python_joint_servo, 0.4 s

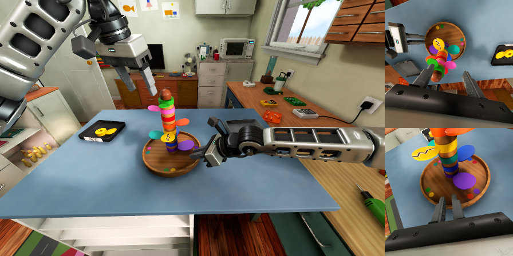R joints 88 33 -105 108 -108 26 14, 450 49 73, 26 72 -64, 94 -34 0, 15. L joints 96 42 -54 99 -90 115 -142, 458 203 307, 27 -9 -96, 30 95 -1, 68. Torso joints 360. Base. Head 8 36. Camera 127 12 429, 80 11 -59, 14 -99 0
right.servo_j([1.543, 0.574, -1.828, 1.891, -1.880, 0.457, 0.252])
right.gripper.move(0.015)
left.servo_j([1.667, 0.735, -0.950, 1.720, -1.577, 2.013, -2.477])
left.gripper.move(0.068)
torso.move(0.360)
base.move(0.000, 0.000, 0.000)
head.move(0.140, 0.630)

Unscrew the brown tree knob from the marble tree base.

right.servo_j([1.544, 0.573, -1.830, 1.891, -1.881, 0.456, 0.253])
left.servo_j([1.964, 0.417, -1.403, 1.118, -1.383, 2.004, -2.227])
left.gripper.move(0.065)
